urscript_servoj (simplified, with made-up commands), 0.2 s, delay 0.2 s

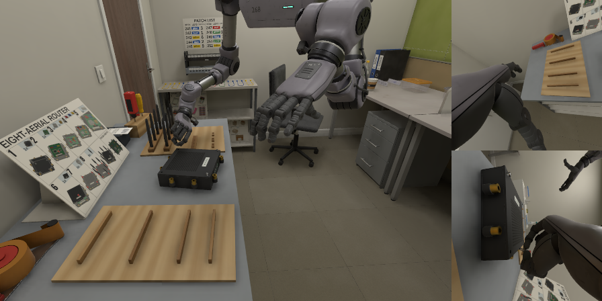R joints -26 18 107 81 -31 -123, 383 -241 946, 76 -4 -65, 26 93 26, 0, tips 15 37 109, 21 53 110, 5 44 66, -12 41 59, -27 39 54. L joints 9 12 127 19 -98 -4, 469 279 1171, 0 0 -100, -96 26 0, 96, tips 15 37 107, 29 -132 104, 5 -133 105, -19 -133 101, -45 -125 82. Torso joints 678. Base. Camera 893 470 1366, -67 -58 -47, -64 77 -3
right: servoj([-0.4500, 0.3094, 1.8648, 1.4078, -0.5359, -2.1469])
right: rq_move(255)
right: set_thumb([0.015, 0.037, 0.109])
right: set_index([0.021, 0.053, 0.110])
right: set_middle([0.005, 0.044, 0.066])
right: set_ring([-0.012, 0.041, 0.059])
right: set_little([-0.027, 0.039, 0.054])
left: servoj([0.1551, 0.2019, 2.2125, 0.3399, -1.7076, -0.0697])
left: rq_move(0)
left: set_thumb([0.015, 0.037, 0.107])
left: set_index([0.029, -0.132, 0.104])
left: set_middle([0.005, -0.133, 0.105])
left: set_ring([-0.019, -0.133, 0.101])
left: set_little([-0.045, -0.125, 0.082])
set_torso([0.678])
set_base([0.000, 0.000, 0.0000])

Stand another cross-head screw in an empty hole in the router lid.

right: servoj([-0.4729, 0.3593, 1.7941, 1.8225, -0.4589, -2.5671])
right: set_thumb([0.016, 0.040, 0.107])
right: set_index([0.022, 0.051, 0.108])
right: set_ring([-0.011, 0.041, 0.059])
left: servoj([0.1549, 0.2004, 2.2127, 0.3375, -1.7075, -0.0713])
left: set_thumb([0.015, 0.038, 0.107])
left: set_index([0.030, -0.132, 0.104])
left: set_middle([0.005, -0.134, 0.105])
set_base([0.000, 0.000, 0.0001])
